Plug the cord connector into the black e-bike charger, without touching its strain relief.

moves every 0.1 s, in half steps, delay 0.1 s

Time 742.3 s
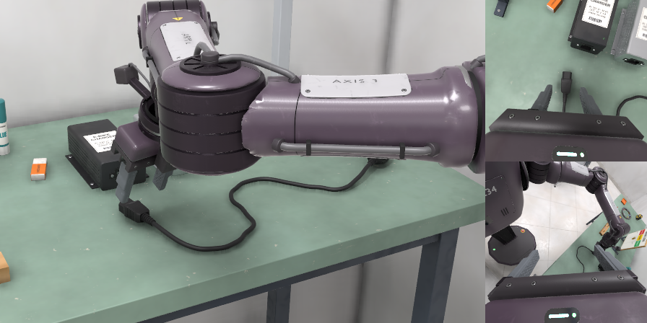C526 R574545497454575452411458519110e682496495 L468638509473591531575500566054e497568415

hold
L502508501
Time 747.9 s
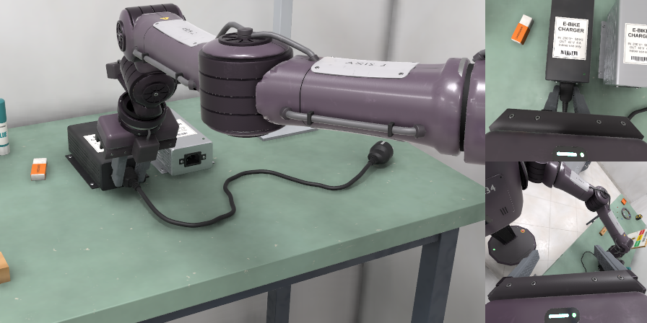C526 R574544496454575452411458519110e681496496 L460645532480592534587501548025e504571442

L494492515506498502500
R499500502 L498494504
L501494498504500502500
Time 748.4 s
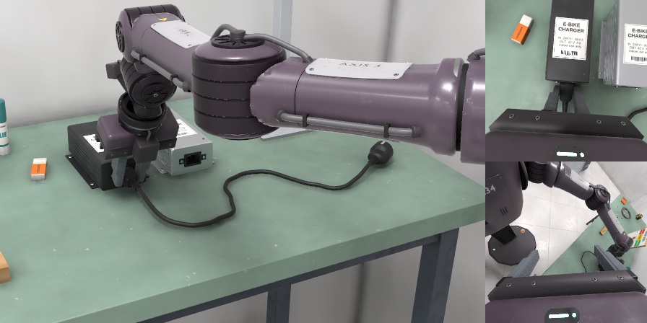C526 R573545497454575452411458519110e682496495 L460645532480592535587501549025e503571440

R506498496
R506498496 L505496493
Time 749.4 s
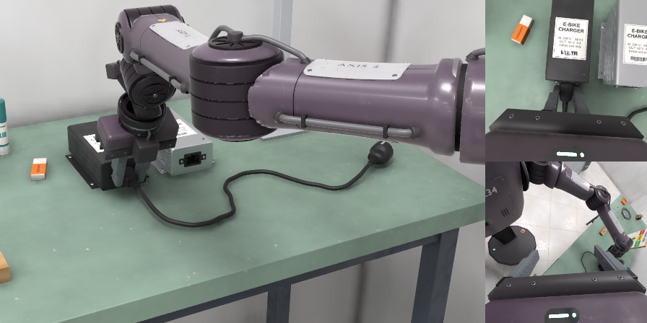C526 R574544496454575452411458519110e682496495 L460645532480591535587501549038e503571439

L503498499
hold
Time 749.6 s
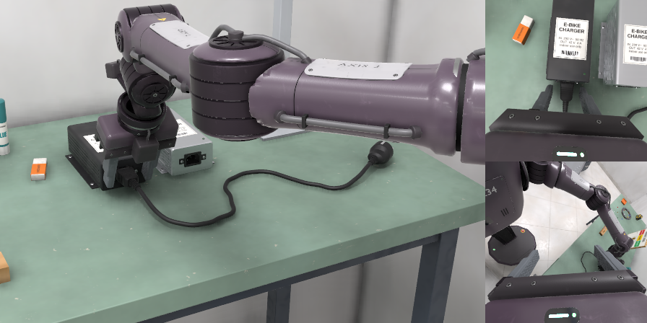C526 R574544496454575452411458519110e682496495 L460645532480591535587501549055e503571439

L505494498
L508476492
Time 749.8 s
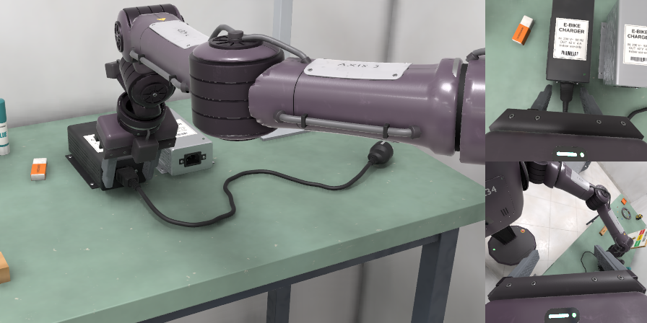C526 R574545497454575452411458519110e682496495 L460645532480591535587501549055e503571439

L508454486
L515428476498500499500
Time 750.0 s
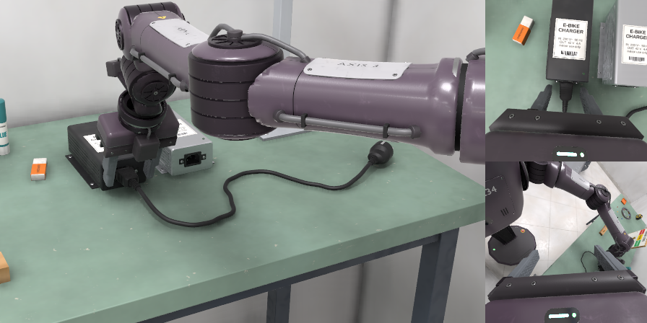C526 R574545497454575452411458519110e682496495 L460642531480591535587501549055e502569437

Re495502507 L524414464496500498500e490460472
L529412458497500497500
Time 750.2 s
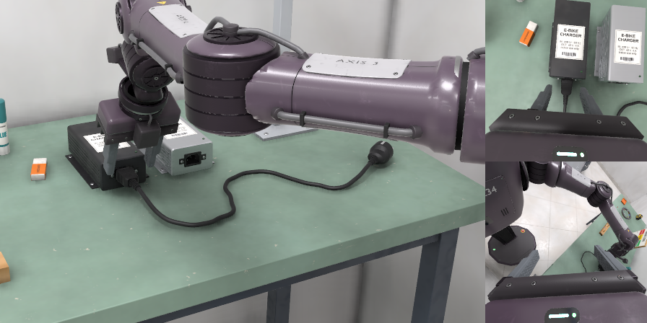C526 R574545497454575452411458519110e682496495 L462633528480592535587501549055e500565433

L529422456
L524442463
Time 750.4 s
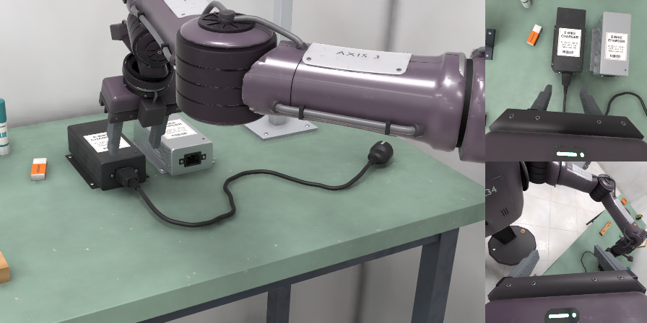C526 R574545497454575452411458519110e682496495 L465624523481592534587500549055e499561428

L518464473498500499500
L511482485
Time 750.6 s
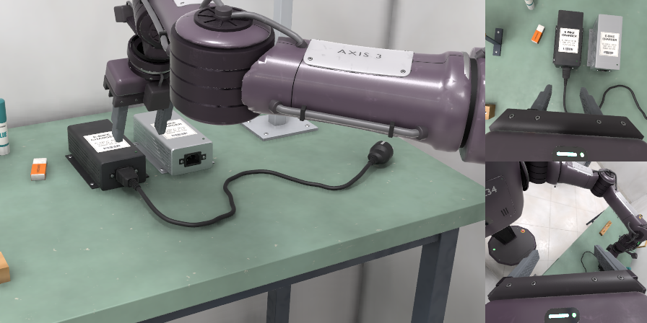C526 R574544496454575452411458519110e682496495 L467619520481592534587500549055e499560425

L504492495498500499500
hold
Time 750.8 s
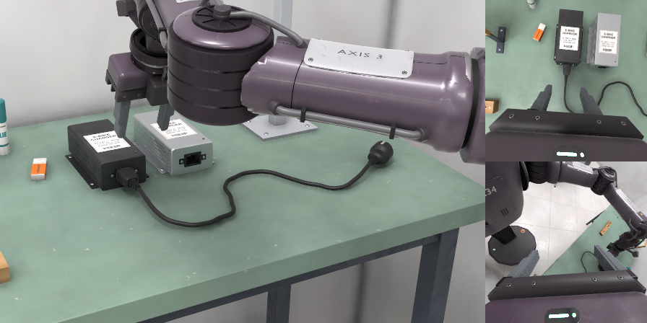C526 R574545497454575452411458519110e682496495 L467618519481592533587500549055e499560425

L504498500
hold
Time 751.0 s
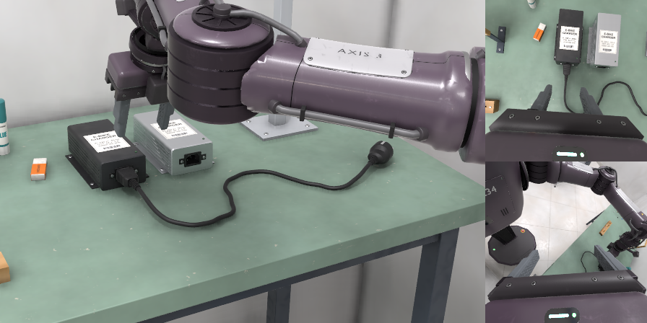C526 R574545497454575452411458519110e682496495 L467618519481593533587500549055e499560425

hold
hold
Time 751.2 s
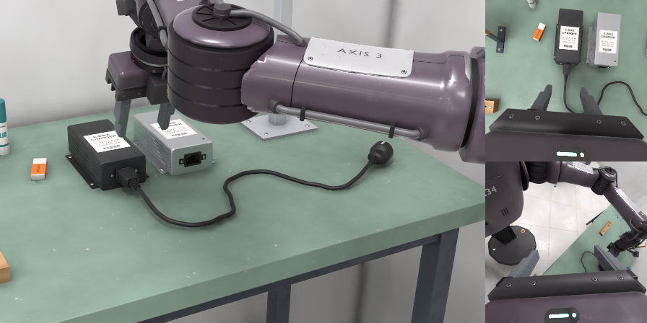C526 R574545497454575452411458519110e682496495 L468618519481593533587500549055e499560425

hold
hold
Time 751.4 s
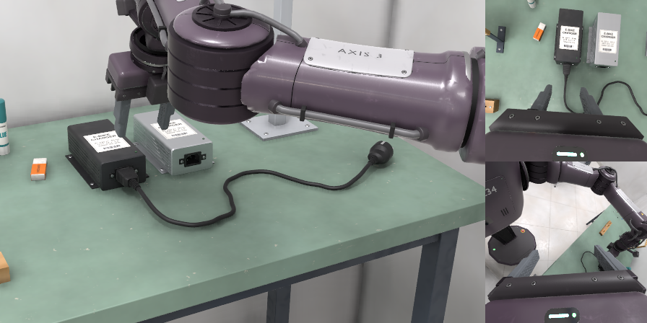C526 R574545497454575452411458519110e682496495 L467618519481593533587500549055e499560425

hold
hold
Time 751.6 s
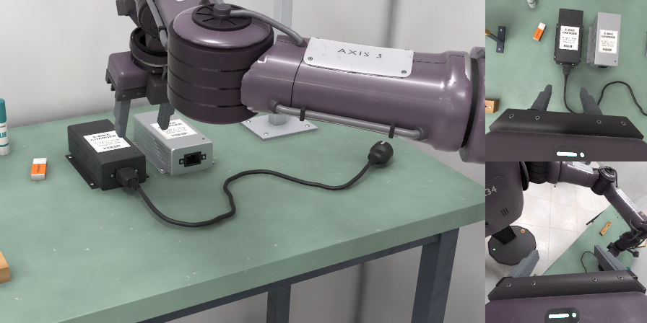C526 R574545497454575452411458519110e682496495 L467618519481593533587500549055e499560425

hold
hold
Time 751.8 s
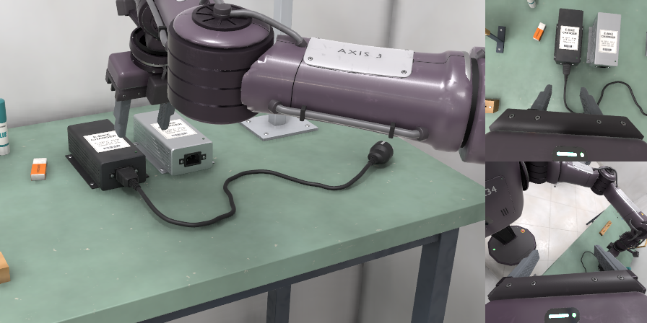C526 R574545497454575452411458519110e682496495 L468618519481593533587500549055e499560425

done
